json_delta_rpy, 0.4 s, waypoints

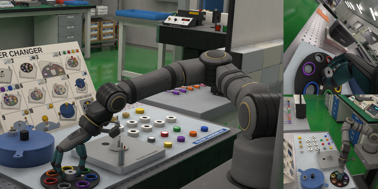R 458 236 33, 0 0 -100, 55 83 0, 28, tips 13 18 104, 20 59 105, 5 59 105. Base. Camera -357 995 537, 60 -76 -26, -78 -63 4

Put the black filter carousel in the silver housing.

{"arm": {"position": {"x": 0.3, "y": -0.7, "z": 6.7}, "grip": 0.10, "thumb": {"thumb_x": 1.0, "thumb_y": 14.6, "thumb_z": -2.8}, "index": {"index_x": -0.3, "index_y": -8.3, "index_z": -0.9}, "middle": {"middle_x": 0.0, "middle_y": -8.4, "middle_z": -1.6}}, "base": {"forward": 0.1, "left": 0.1, "turn_left": 0.0}}
